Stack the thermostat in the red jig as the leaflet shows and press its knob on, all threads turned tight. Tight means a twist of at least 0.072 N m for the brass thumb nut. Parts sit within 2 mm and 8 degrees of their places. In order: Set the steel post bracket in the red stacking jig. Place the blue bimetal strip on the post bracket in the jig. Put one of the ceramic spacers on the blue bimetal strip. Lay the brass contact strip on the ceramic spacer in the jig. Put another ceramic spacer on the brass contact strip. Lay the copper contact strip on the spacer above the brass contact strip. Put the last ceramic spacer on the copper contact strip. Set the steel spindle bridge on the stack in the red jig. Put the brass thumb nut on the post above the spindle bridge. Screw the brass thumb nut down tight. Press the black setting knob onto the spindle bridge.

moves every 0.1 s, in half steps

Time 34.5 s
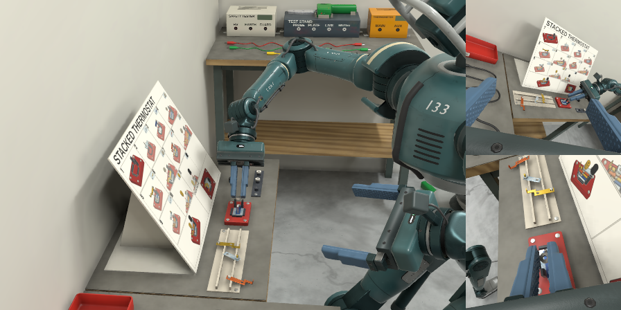C526 R500666538493567426400500510012e543615641 L537613434422522558548462579110e612667419

hold
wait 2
R499502491
R497504485500502500500
R497506485
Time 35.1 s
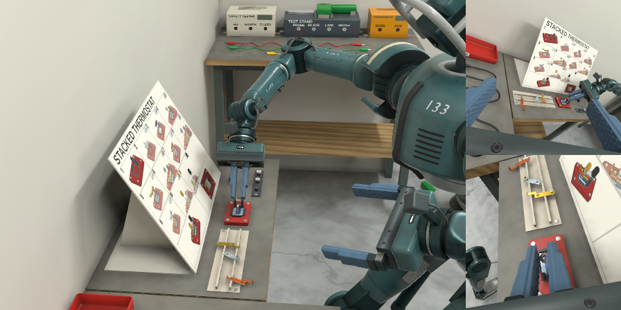C526 R500667537492567426401500510012e542615640 L537613434422522558548462579110e612667419

R498506489
R499508496
R501508497
R500508500
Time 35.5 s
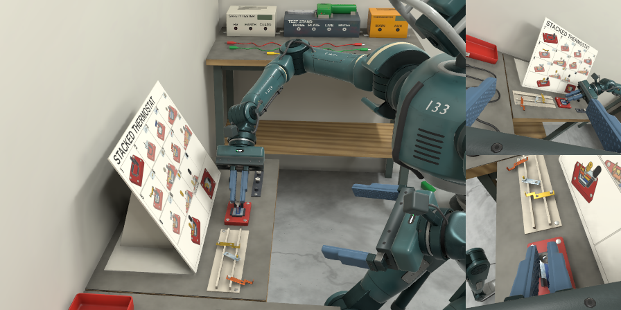C526 R499668535492567426401500511012e541615639 L537613434422522558548462579110e612667419

R500510500
R500514500
R500518500
R500520500
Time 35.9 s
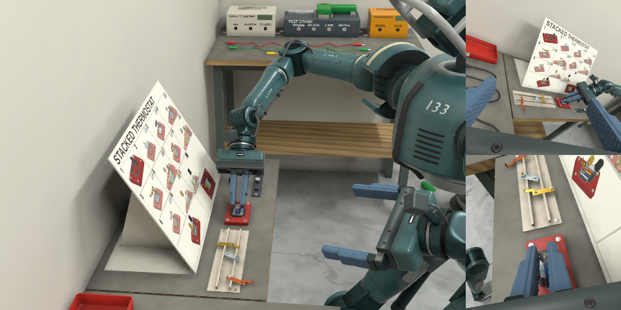C526 R499671535492567426401500511012e541616639 L537613434422522558548462579110e612667419

R500518500
R500512500
hold
R500502500
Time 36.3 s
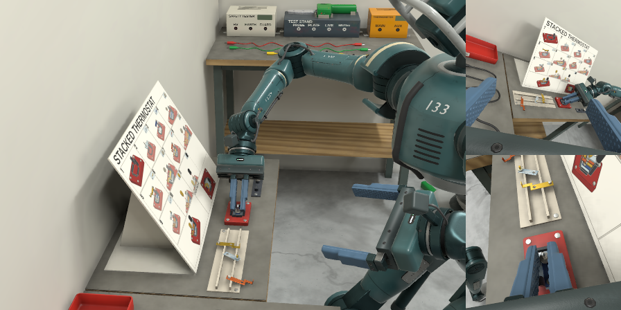C526 R499674535492567426401500511012e540617639 L537613434422522558548462579110e612667419

hold
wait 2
R500500500500500500505
hold
hold
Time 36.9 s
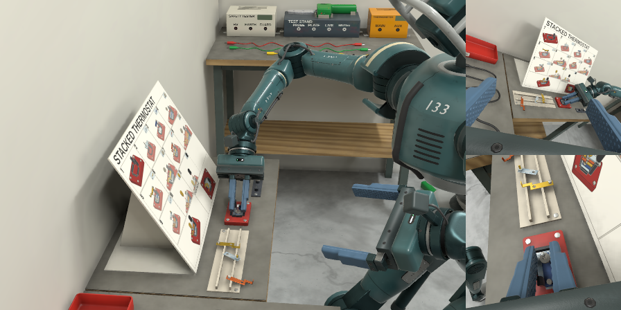C526 R499674535492567426401500511017e540617639 L537613434422522558548462579110e612667419

hold
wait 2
R500482500
R500464500500498500500
R500462493501490502500
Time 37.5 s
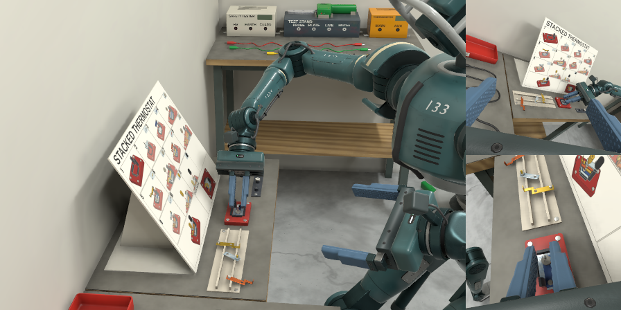C526 R499670535492567426401500510017e541616639 L537613434422522558548462579110e612667419

R500474486504480502504
R499484477505472504500
R498492472508466504500
R498496472508462504500
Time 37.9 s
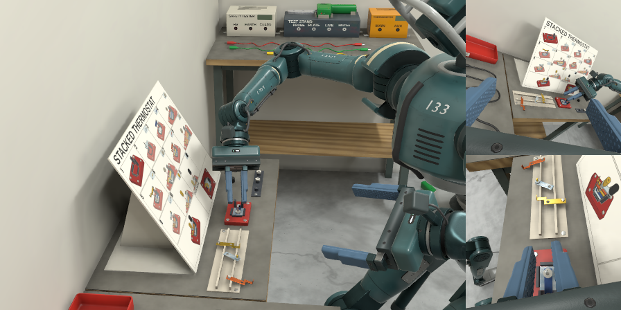C526 R499666531505570428400497491021e536616634 L537613434422522558548462579110e612667419

R498496472506462506503
R499498474506462506500e466498453
R499498474506462506500e466494448 Le499500503
R499500474506464506500
